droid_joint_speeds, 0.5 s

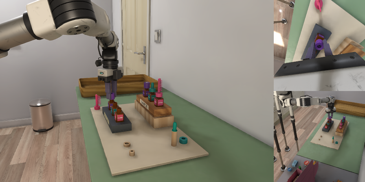R joints 14 109 -101 105 -73 75 121, 630 301 100, 0 0 -100, 56 83 0, 26. Torso joints 633. Base. Camera 705 -551 355, 4 96 -27, 100 -4 0

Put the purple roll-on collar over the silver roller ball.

[-0.04, 0.12, -0.11, -0.01, 0.12, -0.11, 1.26, 0.66, 0.000, 0.000, 0.000, 0.000]
